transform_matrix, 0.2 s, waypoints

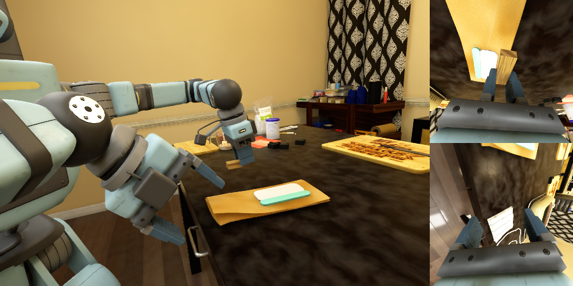R 478 124 156, 40 55 -74, 43 60 68, 80. L 443 423 122, 16 14 -98, -65 76 0, 21. Camera 645 -96 310, -47 85 -24, 88 46 -10
right matrix: -0.810 0.430 0.399 0.478 0.587 0.597 0.547 0.124 -0.003 0.677 -0.736 0.156; gripper: 0.080
left matrix: -0.742 -0.652 0.158 0.443 -0.637 0.758 0.140 0.423 -0.211 0.003 -0.978 0.122; gripper: 0.021

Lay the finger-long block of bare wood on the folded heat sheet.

right matrix: -0.809 0.431 0.399 0.478 0.588 0.597 0.547 0.124 -0.003 0.677 -0.736 0.156
left matrix: -0.753 -0.639 0.158 0.445 -0.625 0.770 0.129 0.383 -0.204 -0.002 -0.979 0.106; gripper: 0.011
